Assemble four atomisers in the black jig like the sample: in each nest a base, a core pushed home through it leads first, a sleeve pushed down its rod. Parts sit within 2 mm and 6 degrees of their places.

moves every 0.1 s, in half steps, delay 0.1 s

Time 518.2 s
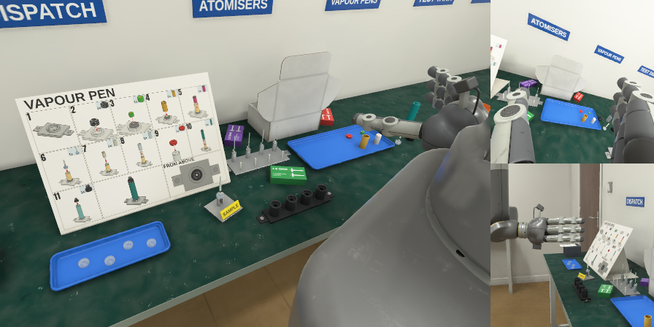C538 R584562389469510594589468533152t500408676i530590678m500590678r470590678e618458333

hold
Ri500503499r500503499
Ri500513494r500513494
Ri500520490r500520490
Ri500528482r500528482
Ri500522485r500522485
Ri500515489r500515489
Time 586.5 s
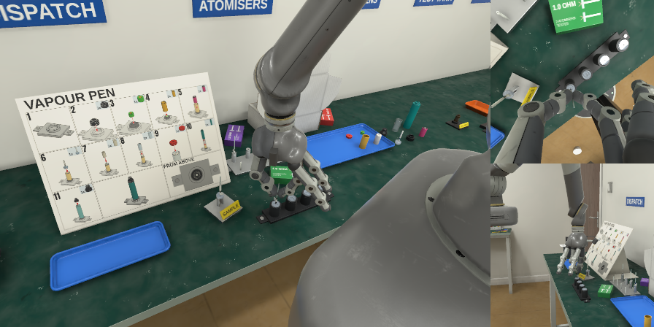C538 R525613375510599501595490472000t500488676i530610668m500509678r470610668e569461365

hold
hold
R500496500
R500492500
R500492500
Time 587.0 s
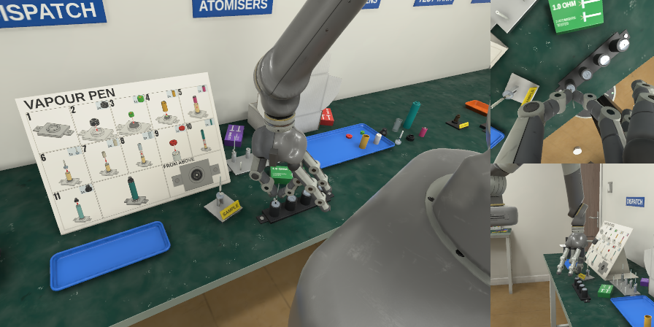C538 R525613376510599501595490471000t500489676i530610668m500509678r470610668e569460365

hold
hold
hold
R502502501489500504500
R503502504479500505500
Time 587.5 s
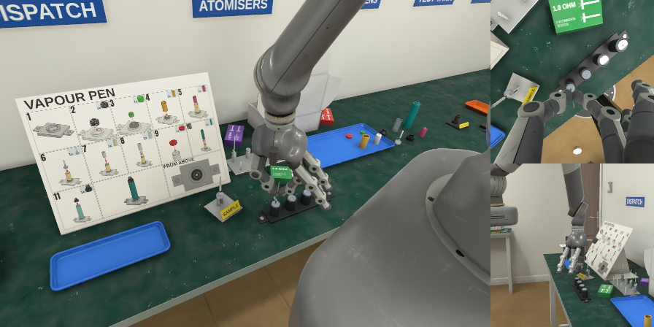C538 R525612375510600498595490472000t500489676i530610668m500509678r470610668e571461364

R503500504484500505500
hold
R499504497
R498508499
R499508502
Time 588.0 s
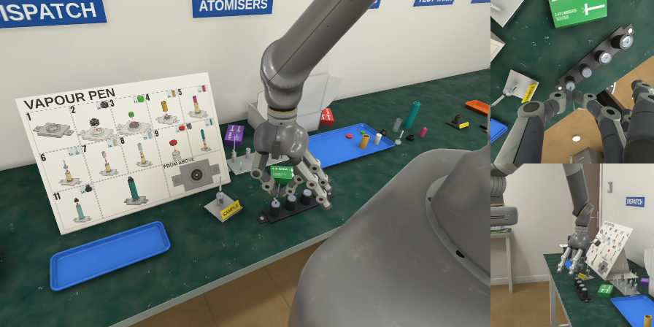C538 R525613376507599491596491473000t500489676i530610668m500509678r470610668e575464366

hold
hold
R501496498
R502492501
R500494500
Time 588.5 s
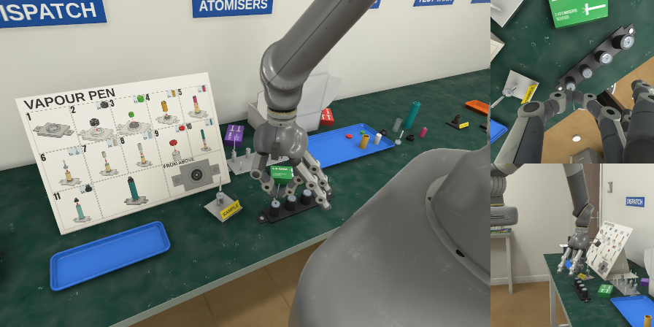C538 R525613376507599491596491472000t500489676i530610668m500509678r470610668e575464365

hold
hold
hold
hold
R501500503485500504500
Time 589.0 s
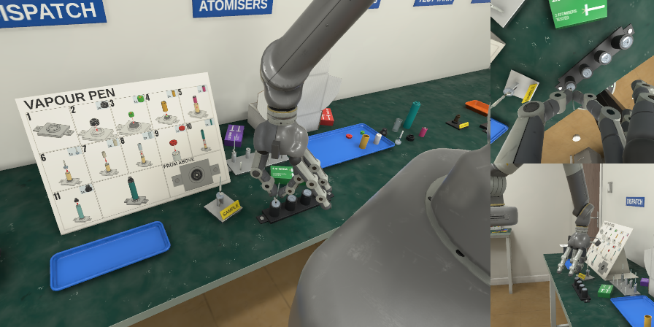C538 R525613376507599491596491472000t500489676i530610668m500509678r470610668e575463365

R501500507472500506500
R501500507478500505500
R499502502
R497504496
R499508497
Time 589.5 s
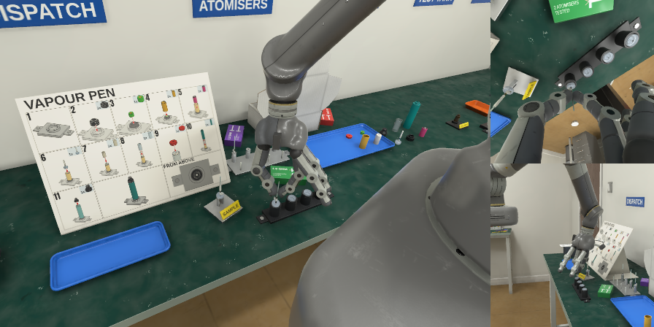C538 R525613376505597478596489474000t500489676i530610668m500509678r470610668e581470367

hold
hold
hold
hold
hold
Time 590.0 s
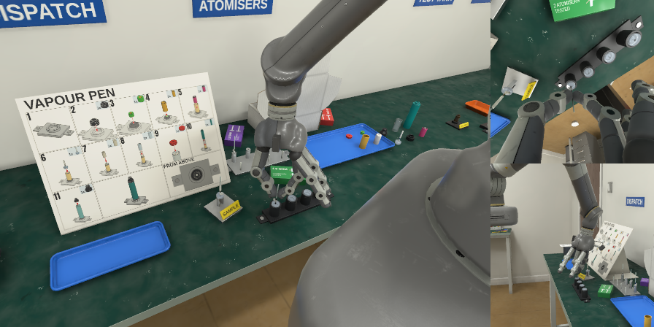C538 R525614376505597478596489474000t500489676i530610668m500509678r470610668e581471368

R500496500
R500492500
R500492500
hold
hold
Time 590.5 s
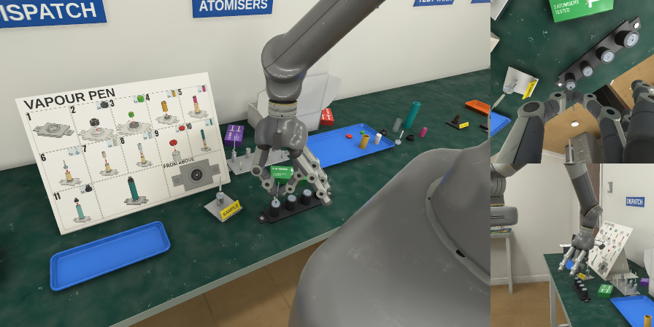C538 R525612376505597478596489474000t500489676i530610668m500509678r470610668e581470367

hold
hold
R500502500
R500504500
R499504502
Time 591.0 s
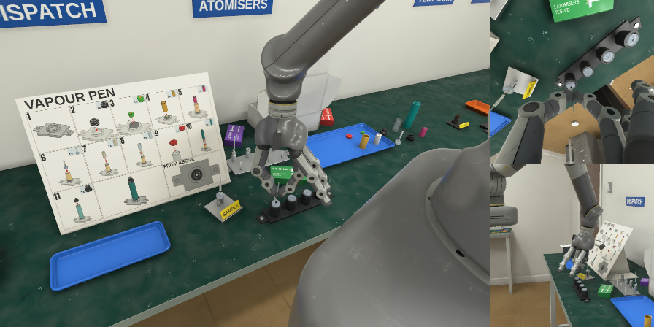C538 R525613376505597478596489474000t500489676i530610668m500509678r470610668e581470367

R501504503
hold
R502502501
hold
hold
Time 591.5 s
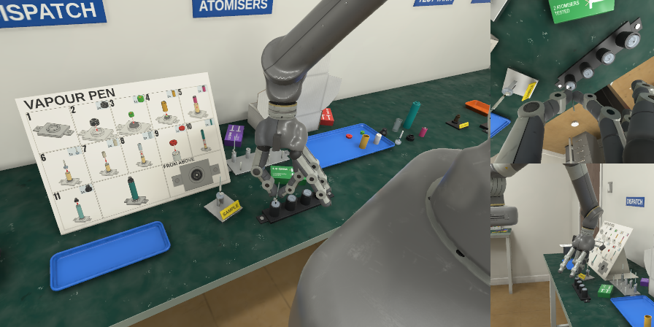C538 R525614377505597478596489474000t500489676i530610668m500509678r470610668e581471368

hold
hold
R500498500
R501498503
hold
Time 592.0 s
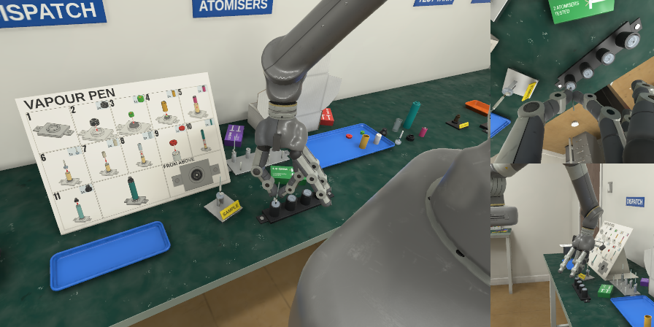C538 R525613377505597478596489474000t500489676i530610668m500509678r470610668e581471368

hold
hold
R500500500
R501500503
hold
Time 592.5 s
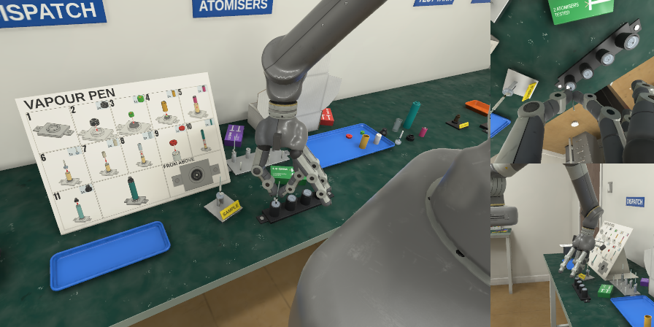C538 R526613377505597478596489474000t500489676i530610668m500509678r470610668e582471368

R501500503m500496498r500501499
hold
hold
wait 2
R497500501
hold
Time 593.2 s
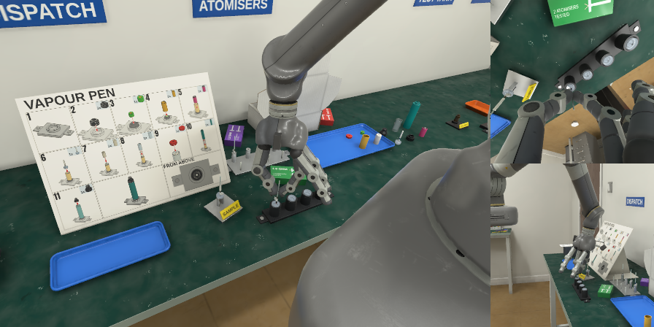C538 R526613378505597478596489474000t500489676i530610668m500509678r470611667e582471368

R500502500
hold
hold
hold
R500502500
hold
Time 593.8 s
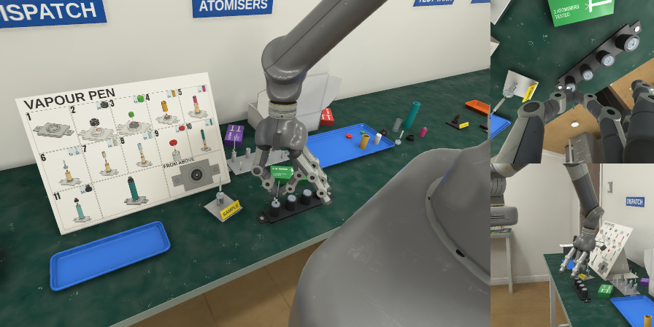C538 R526614378505597478596489474000t500489676i530610668m500509678r470611667e581471368

R498502499
R499502497
R499502497
R499502497
R499502497
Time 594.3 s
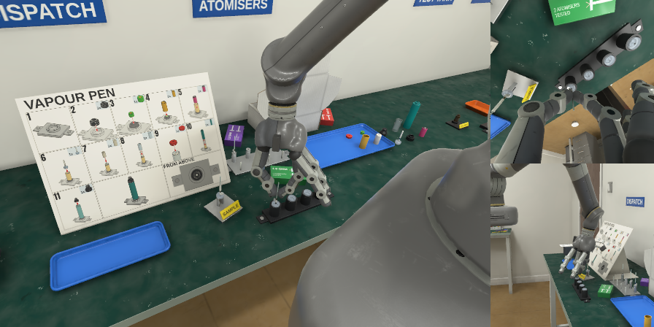C538 R525614377505597478596489474000t500489676i530610668m500509678r470611667e581472368

R499502497
hold
R501500498
hold
hold
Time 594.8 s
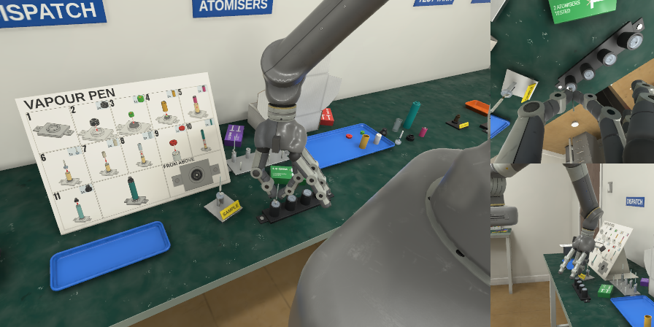C538 R525615377505597478596489474000t500489676i530610668m500509678r470611667e581472368

Rm500497499r500499500
Rt500501500m500499500r500499500
Rt500499500m500501500r500501500
Rt500498500m500502500r500501500
Rt500496500m500503500
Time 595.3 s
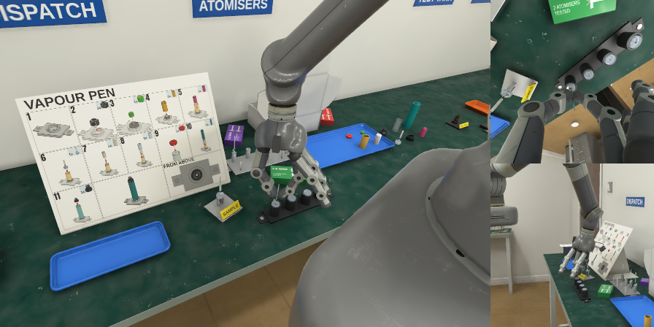C538 R525615377505597478596489474000t500488676i530610668m500511678r470612667e581472368

Rt500495500m500504500
Rt500494500i500507495m500504500r500506495
Ri500511492r500510492
Ri500512491m500502500r500511491
Ri500508493r500508494
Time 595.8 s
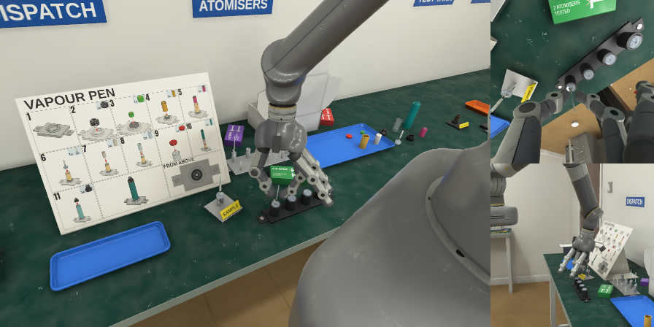C538 R525615377505597478596489474010t500482676i530617663m500515678r470617663e581472368

Ri500505496r500505496
hold
Ri500502498
Rr500503497
hold
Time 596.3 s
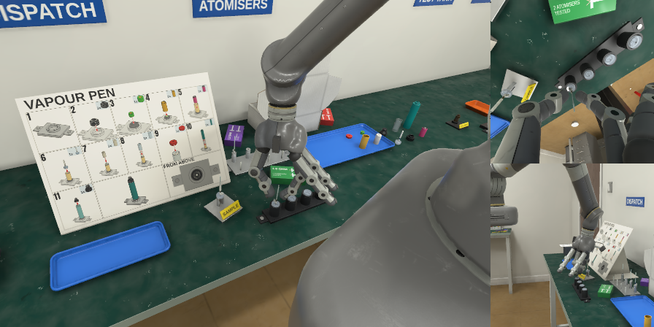C538 R525615377505597478596489474011t500481676i530622659m500516678r470621660e581472368

Ri500504496
R499500497i500505496
R500502496
R500502496
R500502496i500501499
Re509506500
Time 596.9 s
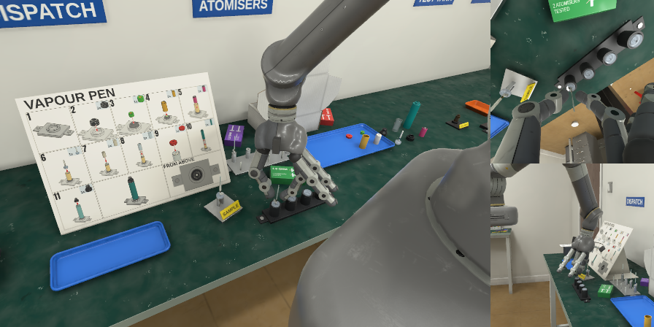C538 R525615376505597478596489474011t500481676i530625657m500516678r470622659e581472368

R498500499
hold
Rt500505500m500495500r500502498
Rt500506500
R501502498t500506500m500495500
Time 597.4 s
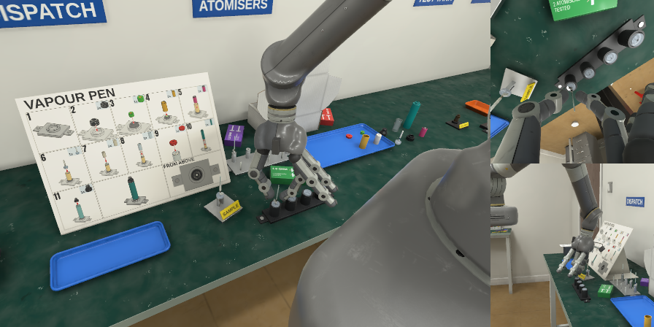C538 R525615376505597478596489474008t500483676i530625657m500514678r470622659e582473368

Rt500506500m500494500r500503497
Rt500502499m500498499
Rt500503498i500497503m500496498r500501499
Rt500504499i500495504m500494498r500499500
Rt500504499i500495505r500499501
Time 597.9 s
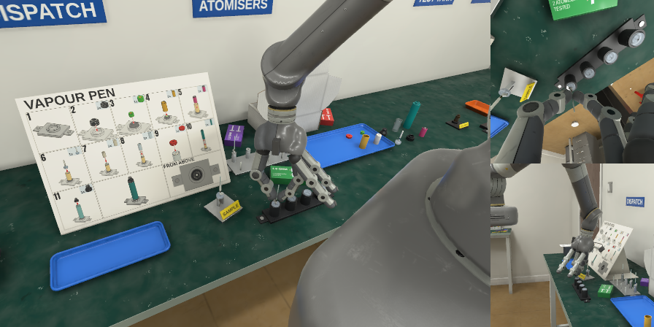C538 R525615376505597478596489474000t500488676i530625657m500510678r470621660e582473368

Rm500495499r500499500
Rt500505498i500495504m500493497r500501499
Rt500506497i500493505m500490496r500498502
R499502502t500507497i500492506r500492506
R499504502i500492506m500490496r500492506
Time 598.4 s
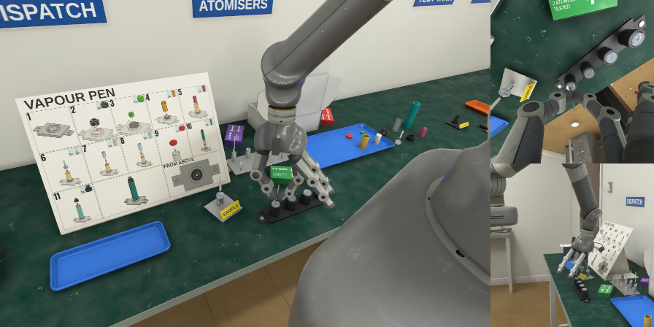C538 R525615376505597478596489474000t500489676i530615665m500509678r470618663e582473368

R500506500i500492505r500492506
Ri500492505r500493505
hold
Rt500506498i500493504r500499501
hold
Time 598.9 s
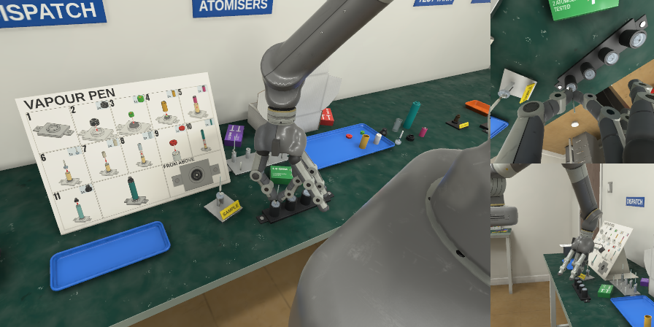C538 R525616376505597478596489474000t500489676i530605672m500509678r470606671e581473369

Rt500504499i500497502m500492497r500501499
Rt500501499i500502499m500497499r500499500
Rt500499500i500504498m500501500
Rt500498500m500502500r500502499
Rt500497500m500503500
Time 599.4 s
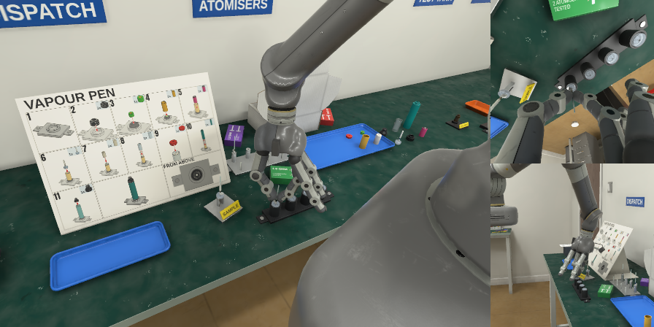C538 R525616376505597478596489474000t500488676i530603673m500511679r470601674e581473369

Rt500495500m500504500
Rt500495500i500510493m500504500r500507495
Ri500512491r500514490
Ri500516488r500512491
Ri500512490r500511492
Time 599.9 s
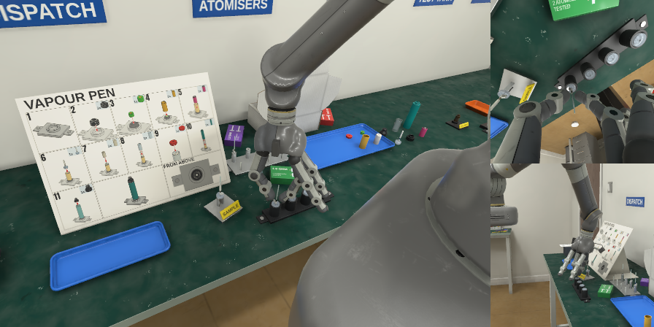C538 R525616376505597478596489474009t500483676i530613666m500515679r470611669e581474369

R500496500i500509493r500506495
R500474500i500505496r500508493
R500448500
R501422507502500501500r500505496
R497410519505502498500r500505496
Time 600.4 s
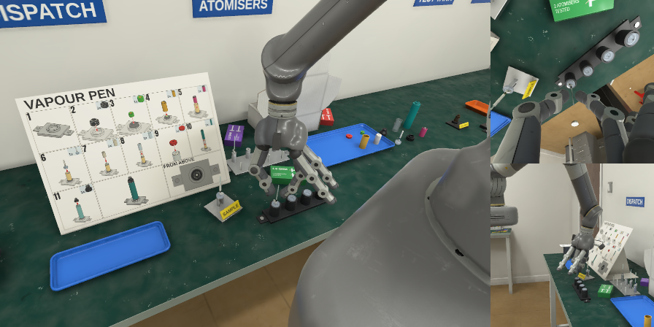C538 R525608376505597478596489474010t500482676i530624657m500516679r470620661e583465364

R496430545514508494500r500504496
R491462572523516489500r500502498
R489484593527520487500r500502498
R490496605529520486500r500504496e440494513
R491500607529520486500r500504496e440506517
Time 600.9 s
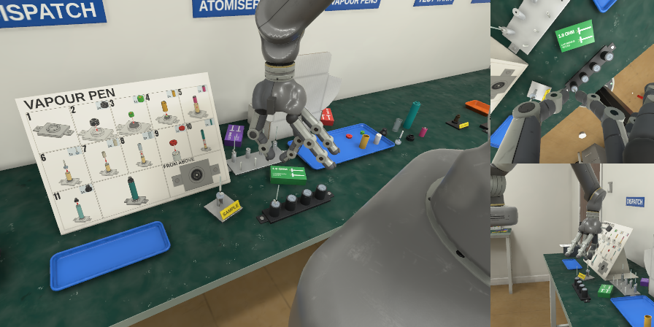C538 R524596394511599495591488460010t500482676i530624657m500516679r470622660e572456361

R490500606528520485500e438514521
R489500608525520486500e440520522
R489500608521520488500r500503497
R492502601521520490500
R494506589517520493500r500503497
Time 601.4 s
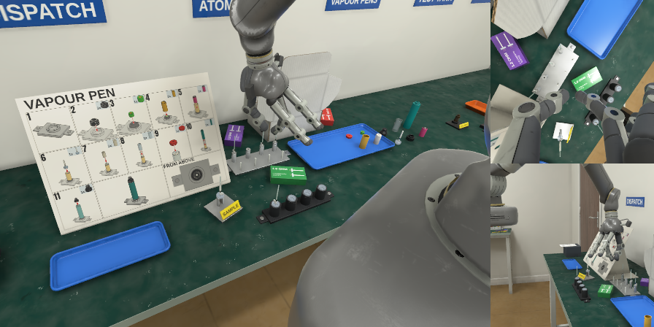C538 R521595424524596513580488441010t500482676i530624657m500516679r470622660e557462367

R494518566510514498500r500505496
R497530546501506503500
R501530525496500504500r500504497
R502524510495500506500r500501499
R501514503496500507500
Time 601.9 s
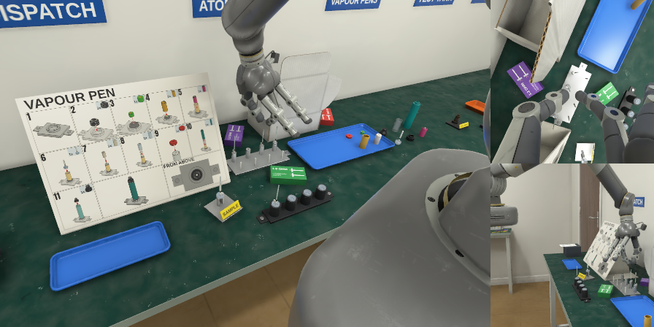C538 R520601438525596513574490434010t500482676i530624657m500516679r470626656e555473372

R500508500496500507500r500499501
Rr500501499
hold
Rr500501499
hold
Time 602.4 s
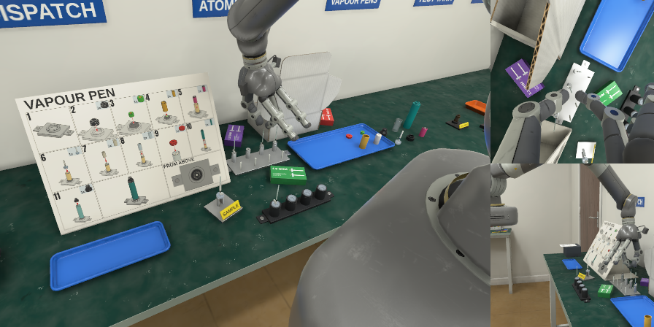C538 R520603438521597511575491434010t500482676i530624657m500516679r470624658e557474373

R503502499
R501514498r500502498
R501528498
R500538500
R499540502
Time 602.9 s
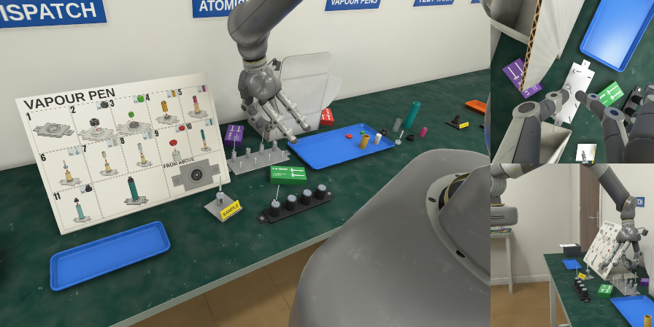C538 R520607437521597511575491434010t500482676i530624657m500516679r470623659e556477374

R498534499
R500524500
R500512500
hold
hold
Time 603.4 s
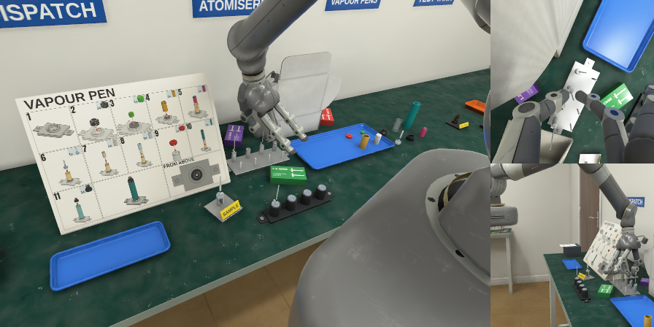C538 R520614437521597511575491434010t500482676i530624657m500516679r470623659e555481376

Rt500505500m500495500r500502498
R502500501m500494500
R502502501t500506500m500494500
Rt500506500m500494500
Rt500502499m500497498
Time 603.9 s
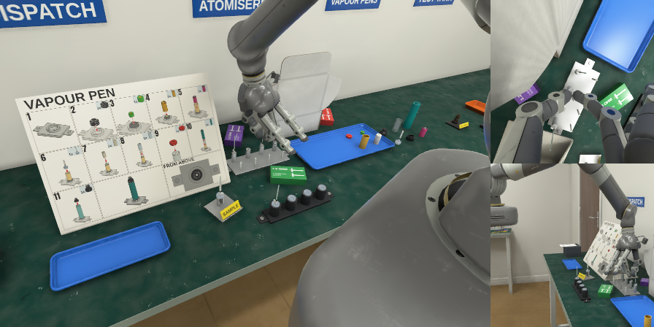C538 R520614438521597511575491434000t500487676i530624657m500510679r470622659e555481376

Rt500502499i500496503m500495498r500500499
Ri500493506m500495497r500498501
Rt500503499i500493506m500494498r500498502
Ri500494505m500495498
R499498497t500504498i500495504m500493497r500502498
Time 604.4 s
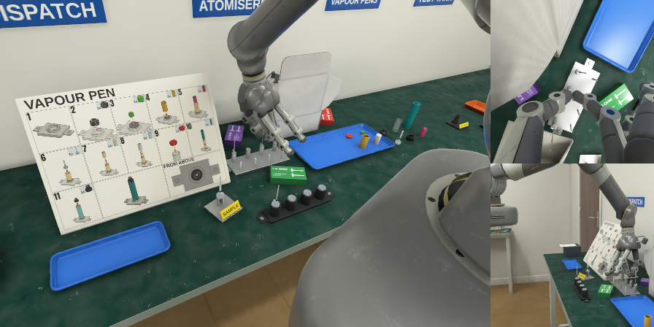C538 R520614438521597511575491434000t500488676i530617663m500509678r470617664e555481376

R500486500t500506497i500493505m500491496r500498501
R500470500i500492505m500490496r500495504
R501450498i500492505r500495503e512472490
R503436490498498499500i500492505r500497502e517460484
R509436464498496499500i500492505
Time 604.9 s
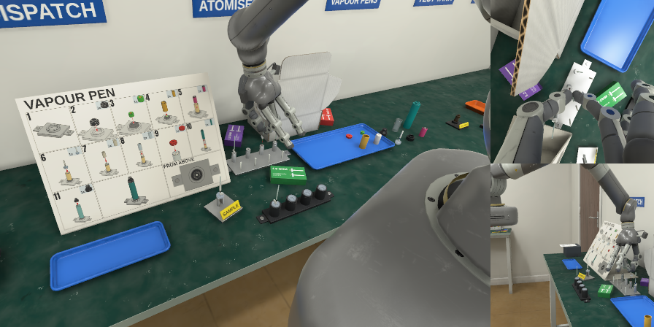C538 R520604437522597511575491435000t500488675i530607670m500509678r470610669e557474373

R519446436500494500500i500492505r500494504
R523468413500490500500i500493504
R527488400498490499500
R529500396498490499500
R529500396498488499500e519452462
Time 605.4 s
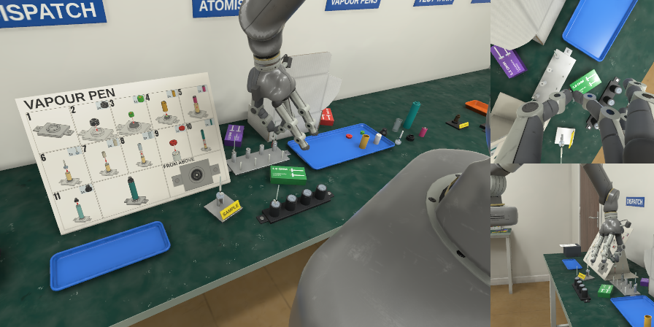C538 R527596414521597514580491441000t500488675i530598675m500509678r470604672e563455362

R530500394498488499500e518456464
R529502396497490501500
R527504400497490501500
R526508408498490499500
R519522436498492499500
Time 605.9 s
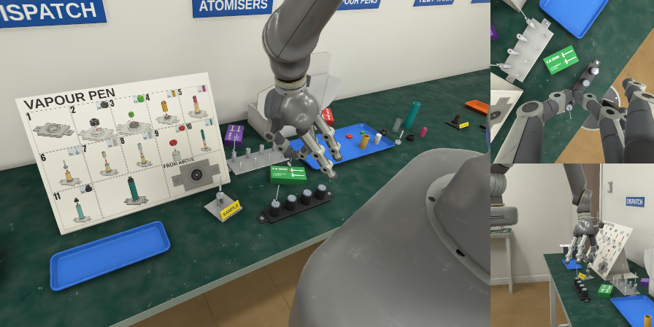C538 R535597386519597516586491450000t500488675i530598675m500509678r470604672e564444352

R511534465e498516517
R504532487e500524522
R502522496e499518515
R499512497
R498506499
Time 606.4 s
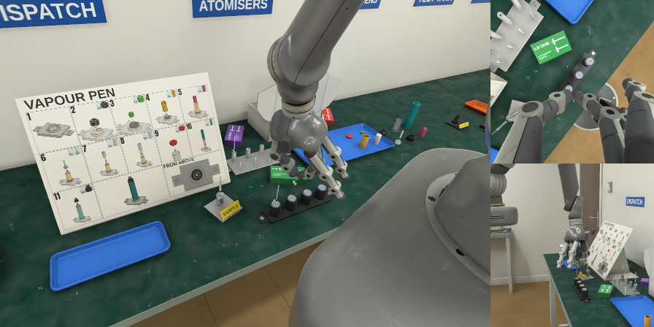C538 R536604381519597515587491452000t500488675i530598675m500509678r470604672e564447356

R499504502
hold
hold
hold
R499502497
R499504493
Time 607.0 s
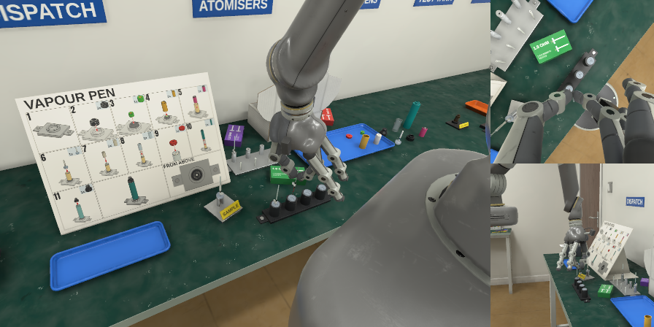C538 R536604381519597515587491452000t500488675i530598675m500509678r470604672e563448357

R499508493
R499512497
R500518500
R500522500
R500520500
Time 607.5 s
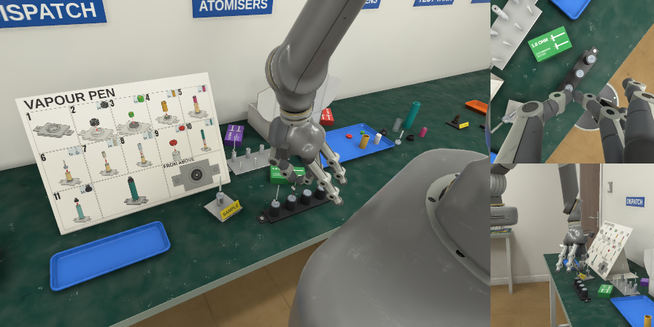C538 R536608380519597515587490452000t500488675i530598675m500509678r470604672e562452359

R499514502
R500510500
R500506500
hold
R500500500
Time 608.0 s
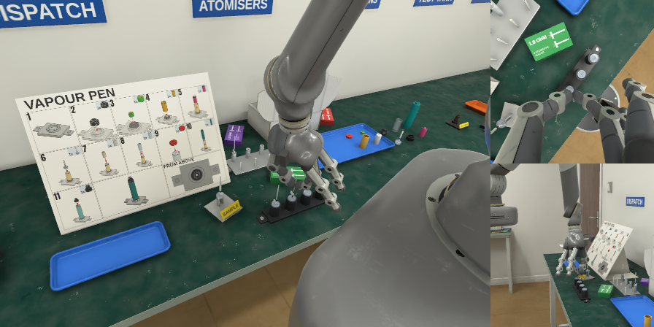C538 R536611380519597515587491452000t500488675i530598675m500509678r470604672e562454361

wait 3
R501502498
R500506500
R500508500
hold
hold
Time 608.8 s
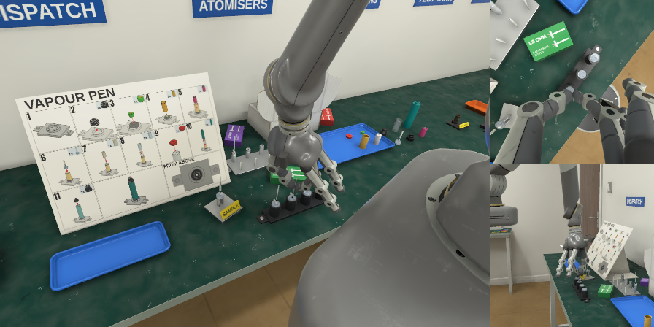C538 R536613380519597515587490452000t500488675i530598675m500509678r470604672e562455362

hold
R498502499
R498506499
R500506500
R500506500
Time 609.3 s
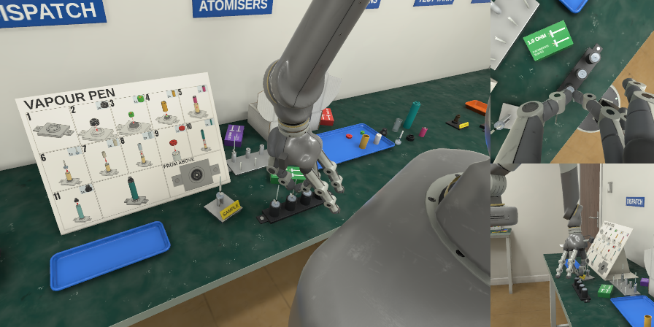C538 R536613380519597515587491452000t500488675i530598675m500509678r470604672e561455362

hold
hold
hold
Rt500504499i500499500m500493497
Rt500501499m500497499
Rt500499500i500501500m500501500
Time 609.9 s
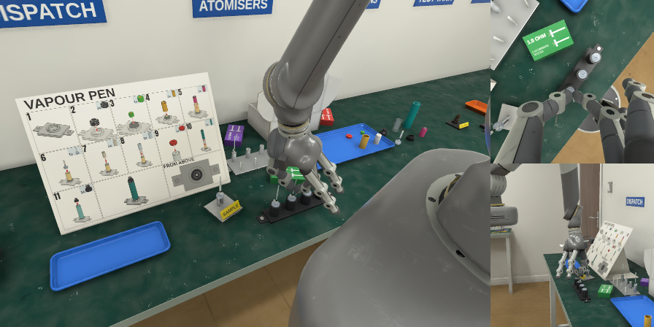C538 R536614380519597515587491452000t500488675i530597676m500509678r470604672e561456363

Rt500498500i500501500m500502500
Rt500497500m500503500
Rt500496500m500504500
Rt500496500
Rt500498500i500512493m500503500r500509494
